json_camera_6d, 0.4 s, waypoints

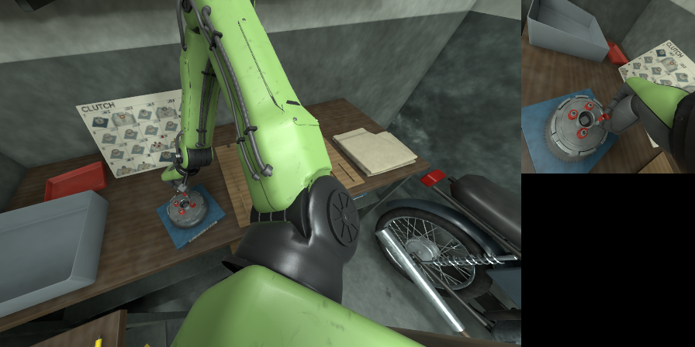R -265 59 594, 0 61 79, -95 -23 18, 5, tips 15 32 125, 16 59 126, 7 45 66, -10 41 59. Base. Head -66 52. Camera 620, 0 -61 -79
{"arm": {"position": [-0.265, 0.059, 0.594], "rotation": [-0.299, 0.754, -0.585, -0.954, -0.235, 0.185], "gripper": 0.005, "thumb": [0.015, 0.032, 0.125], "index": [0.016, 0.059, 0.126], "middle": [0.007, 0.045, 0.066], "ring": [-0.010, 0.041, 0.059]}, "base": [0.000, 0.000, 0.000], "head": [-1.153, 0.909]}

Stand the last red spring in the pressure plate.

{"arm": {"position": [-0.265, 0.063, 0.600], "rotation": [-0.298, 0.754, -0.585, -0.954, -0.235, 0.184], "gripper": 0.000, "thumb": [0.017, 0.039, 0.123], "index": [0.017, 0.052, 0.124], "middle": [0.007, 0.044, 0.067], "ring": [-0.010, 0.041, 0.059]}, "base": [0.000, 0.000, 0.000], "head": [-1.152, 0.909]}
